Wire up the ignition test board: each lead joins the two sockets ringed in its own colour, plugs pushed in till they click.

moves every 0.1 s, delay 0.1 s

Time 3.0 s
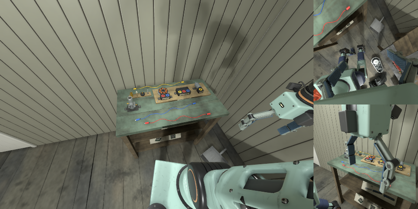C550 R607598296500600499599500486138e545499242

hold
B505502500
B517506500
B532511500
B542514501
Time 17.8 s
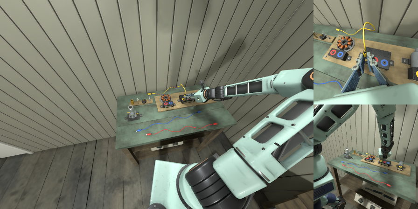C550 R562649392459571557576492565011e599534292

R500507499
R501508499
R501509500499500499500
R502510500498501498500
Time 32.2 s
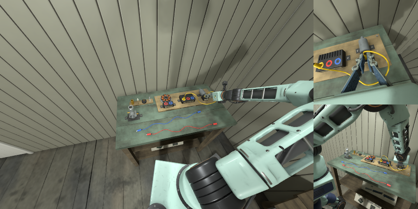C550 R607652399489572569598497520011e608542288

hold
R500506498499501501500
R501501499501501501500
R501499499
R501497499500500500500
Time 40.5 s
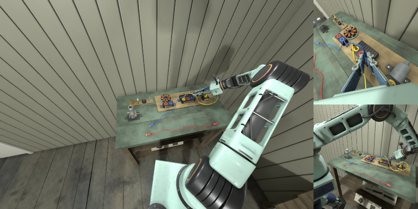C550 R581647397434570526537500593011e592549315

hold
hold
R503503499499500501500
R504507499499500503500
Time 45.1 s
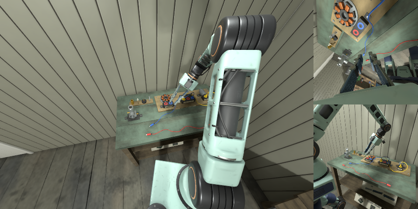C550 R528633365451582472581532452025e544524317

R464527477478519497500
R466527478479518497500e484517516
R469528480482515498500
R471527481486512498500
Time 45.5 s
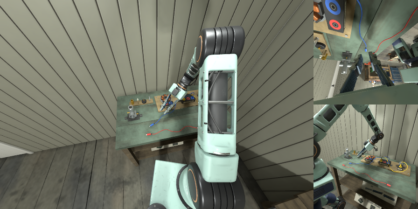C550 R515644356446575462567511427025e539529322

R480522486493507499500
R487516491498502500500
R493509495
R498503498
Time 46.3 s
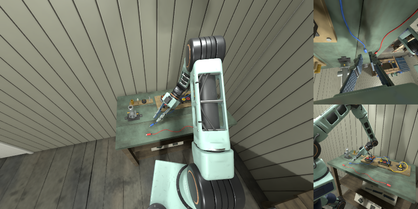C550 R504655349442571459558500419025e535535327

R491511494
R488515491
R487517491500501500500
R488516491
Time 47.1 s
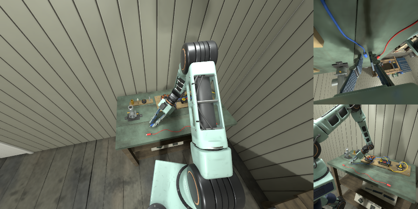C550 R497664344442571459558500418025e533539329

hold
hold
R500500500500500500475
hold
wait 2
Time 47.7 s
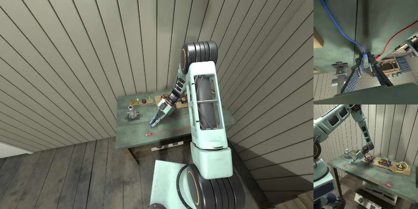C550 R497664344442571459558500418011e533539329

hold
hold
hold
hold
R501491500500500499500
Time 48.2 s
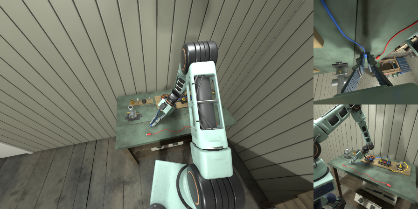C550 R497664344442571459558500418011e533539329

R503481502501499498500
R506472505506498494500
R510469508511498489500
R514468511515497485500
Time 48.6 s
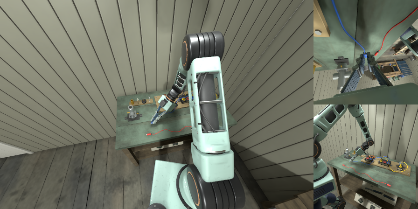C550 R500653346450579465559502419011e530527319

R517471514516496483500
R518475517516495482500
R519479519517496482500
R519481520517496482500
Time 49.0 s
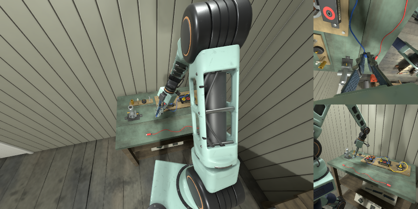C550 R507643352471594482564505424011e525515306

R519483521517496482500
R517485522517496482500
R516485524518496482500
R515487525518496482500
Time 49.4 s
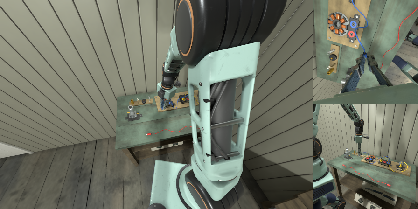C550 R515635362498600507570506429011e520508292

R513489526518496482500
R512493527518496482500
R512499527518496482500e455514491
R514509525517497482500e437526493
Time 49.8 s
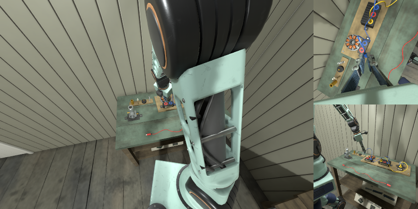C550 R521631373522592533576505435011e511508285

R514518522517497482500e423542494
R514527515515497484500
R513531509512497488500
R510528504507498493500
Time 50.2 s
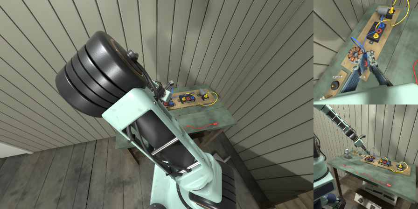C550 R527639381540575553580500440011e483523283

R506522502
R504513500
R502505500
hold
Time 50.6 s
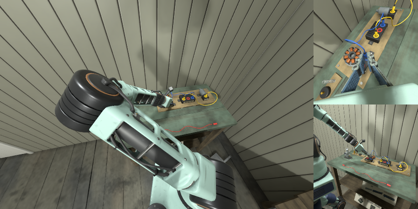C550 R529647382542571557581500441011e470537285

hold
R500501500
hold
hold
hold
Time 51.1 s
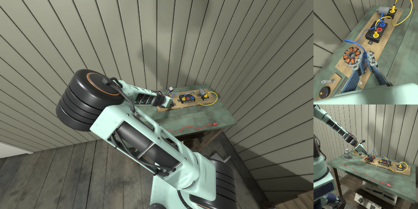C550 R529647382542571557580500441011e470537285

R499500499
R499501499
R499503500
R500504500
R500506500
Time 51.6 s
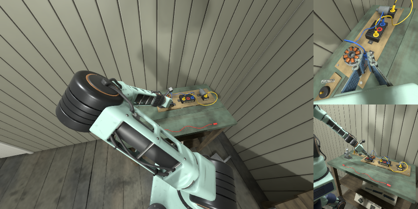C550 R528648382542571557580500441011e470538285

R500508499
R499509499499500501500
R498510499498500502500
R499512499497500502500
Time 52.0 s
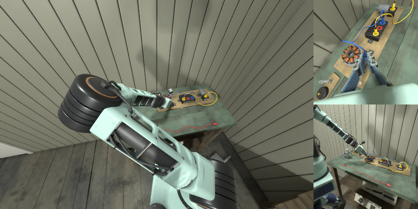C550 R528650382542571557580500440011e469540286

R499514499496500502500
hold
hold
hold
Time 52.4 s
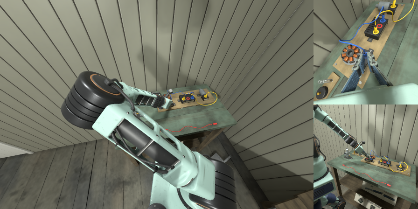C550 R528651383541572556580500440011e469540288

hold
hold
R500505500499500500500
R501501500501500499500
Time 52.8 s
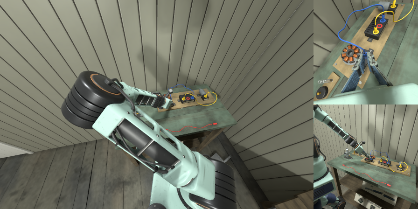C550 R528651382541572556580500440011e470540288

R501500501501500499500
hold
hold
R501500500500500500510
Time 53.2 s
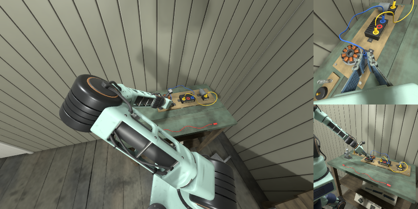C550 R528651382542571556580500440011e468541286

R501500500500500500507
hold
R500499501
R502496503
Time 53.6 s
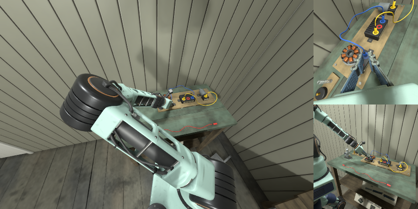C550 R528651382542571556580500440018e469541287

R503495505
R503496505500500499500
R501498503
R500499501
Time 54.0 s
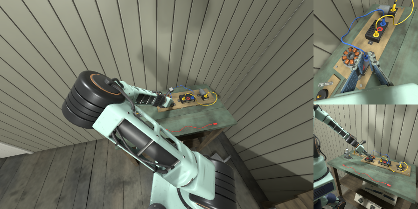C550 R530649384543571556580499440018e470540288

hold
hold
R500500500500500500482
hold
hold
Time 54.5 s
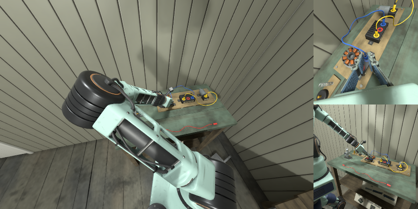C550 R530649384543571556580499440012e470540288

hold
hold
hold
R501501500498500502500
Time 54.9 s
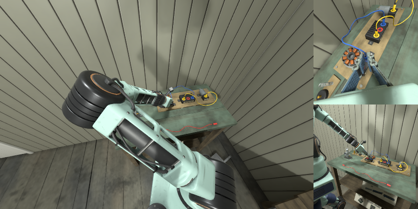C550 R530649384543571556580499440011e470540288

R501501501495500504500
R500504501495500504500
R499507500
R499509499498499501500
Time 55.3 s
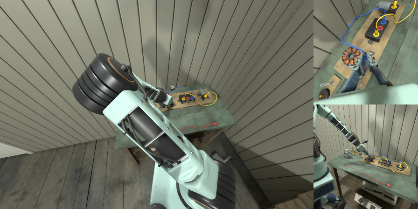C550 R530649385539575553580500440011e476534292

R499511499497499502500
R499512499497500503500
R498512498497500502500
R498513498
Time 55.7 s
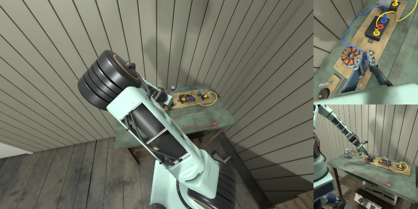C550 R530650385538577552580501440011e478533294

hold
hold
R499507499499500500500
R499502499501500499500
R500499499501500499500
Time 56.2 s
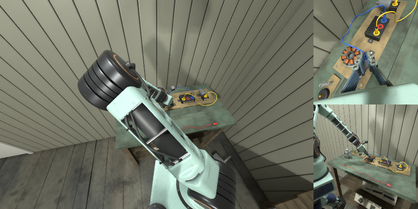C550 R530650385538577552580500440011e478533294

R500498500501500499500
hold
hold
hold
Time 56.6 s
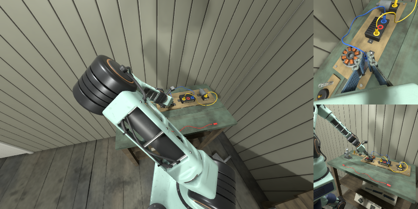C550 R530650384539575553580500440011e476535292

hold
R500497500
R500496500
hold
hold
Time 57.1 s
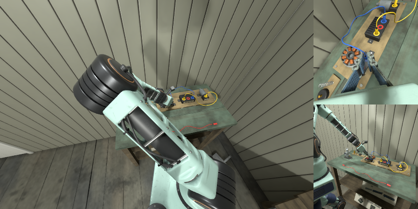C550 R530650384539576552580500440011e477534292

hold
R500498499501500499514
R499498498
R495496492
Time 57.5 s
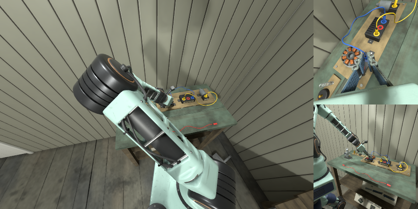C550 R530649385540575553580500440019e476534291

R490492485499500501500
R483492475497502505500
R480495470494505510500
R480501469489508516500
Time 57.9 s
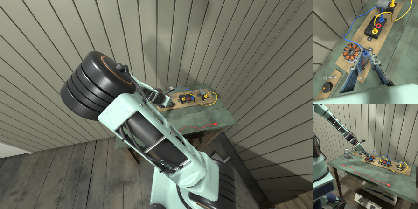C550 R524646376537579550579502438025e481525285

R482503470486510521500
R483502472485511523500
R483502472485511524500e567476516
R484503471485511524500e556485513
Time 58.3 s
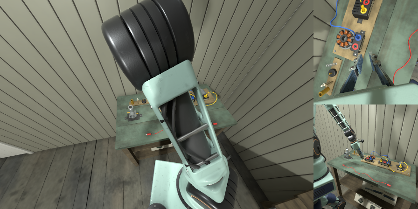C550 R517648365520593532568511428025e502513289

R485503469485511524500e551490512
R486501469485511525500e549494511
R487499468485511525500e545497510
R489497467485511525500
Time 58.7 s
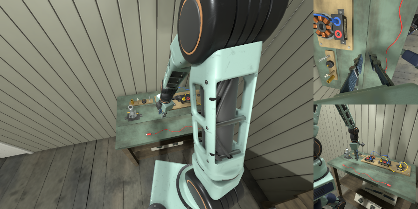C550 R511649352489599511550515415025e524508294

R491494467485511525500
R493493466485511525500
R493495467485511525500
R492503472487510522500
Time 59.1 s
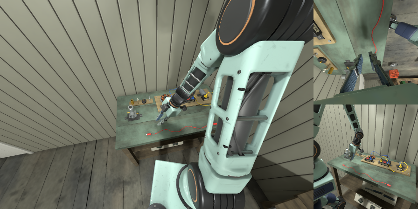C550 R506647335450587494527509404025e543510298

R491511478489508518500
R491516485492505512500
R493517493496503506500
R496512498499501502500
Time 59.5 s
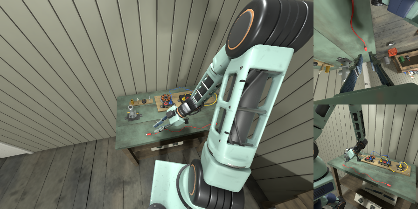C550 R502651327432572489516501401025e551517307

R499505499
hold
hold
hold
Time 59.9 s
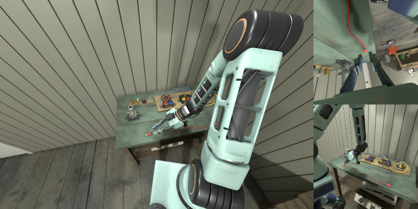C550 R502654326430571489515500401025e553520311

hold
R499501500
R499502500
hold
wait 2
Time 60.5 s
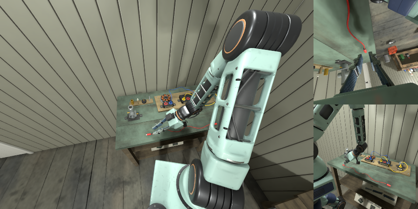C550 R501654326430571489515500401025e553520311

R495506499
R489512499
R484516498
R484517498
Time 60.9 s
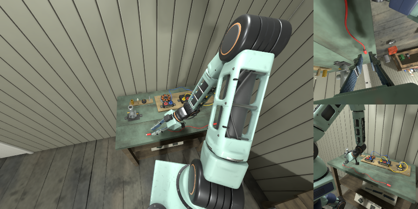C550 R497659326430571489516500401025e553524315

R486515498
R489512498
R493507498
hold
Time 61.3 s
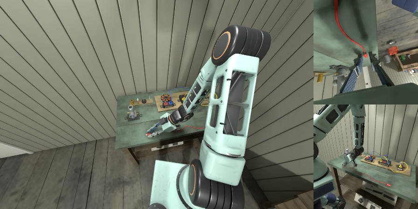C550 R492664325430571489516500401025e553528320

hold
R499502500499500500490
R499502500499500500490
R499501499500500500490
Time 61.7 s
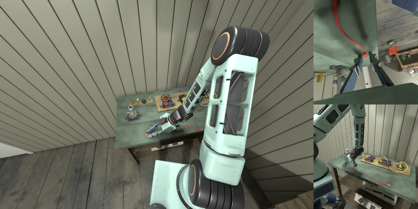C550 R492664325430571489515500401020e552528320

R500501498500500500484
hold
hold
hold
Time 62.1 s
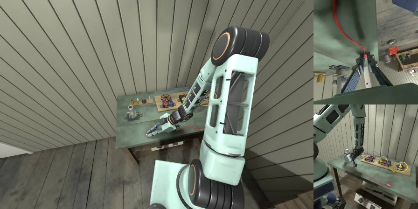C550 R492664325430571489515500401011e553529320

hold
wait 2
R500492502
R501483506501499499500
R501479514506495495500
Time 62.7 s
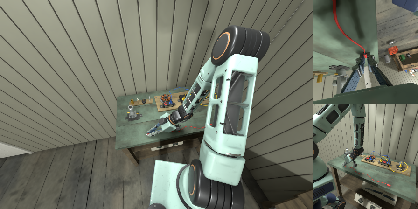C550 R492663325430571489515500401011e552527319

R502480523510491491500
R502484527513488488500
R502488529515487487500
R503490530516487486500
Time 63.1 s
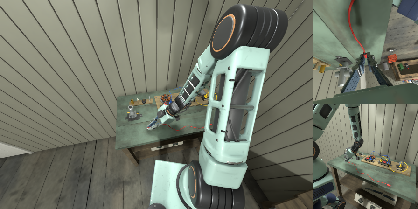C550 R493655334441580491528510405011e543517309

R503491529516487486500
R504490528516487486500
R505489528517487486500
R507488527517487486500
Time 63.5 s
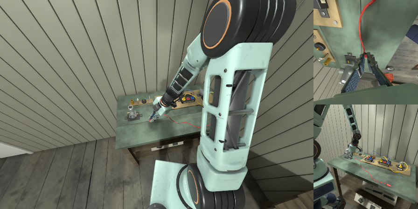C550 R495650347460592501550523417011e534511301

R507487526516487486500
R508485523516487486500
R510485521516487486500
R511484520516487486500
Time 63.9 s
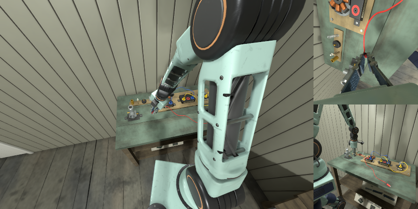C550 R498644358478596518571529436011e527508293

R512485520516487486500
R514486520516487486500
R516488519517487486500
R518492517516487486500
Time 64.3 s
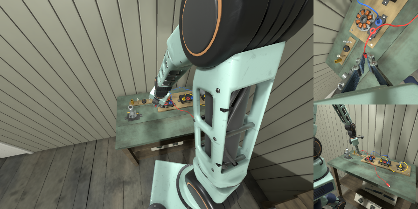C550 R504637367492592538588525459011e521505286

R519495517516487486500
R521501517516487485500
R523507516516487486500
R524515514514489488500
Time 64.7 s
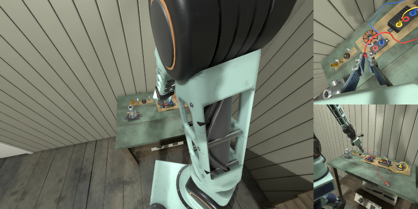C550 R513636375501580561598510485011e507509284

R523521512511493491500
R516522508506496495500
R509518504
R504511501
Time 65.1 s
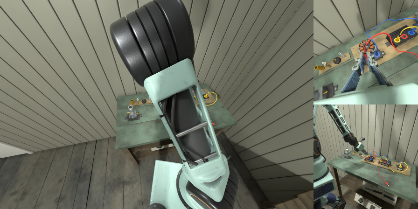C550 R521644380503571571600500496011e499517294

R501504501
hold
hold
hold
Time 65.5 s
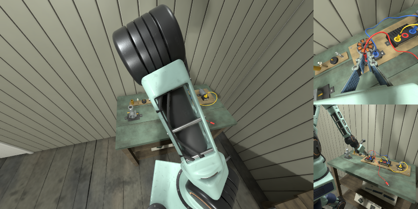C550 R521646380503571571600500496011e499518295

R500501499
R500504499
R500507498
R500508499
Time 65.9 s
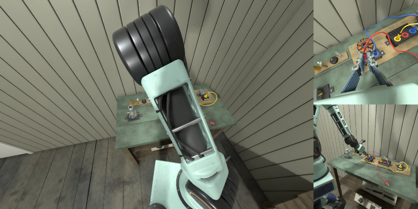C550 R521647380503571570600500496011e498519296

R500507499
R500508500
R500508500
R500509499498500499500
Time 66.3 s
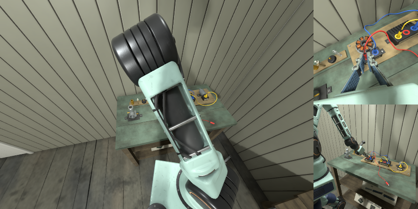C550 R521650380502571571600501496011e496522299

R500510499497500499500
R500512498496500500500
R500514498495500500500
R500511498
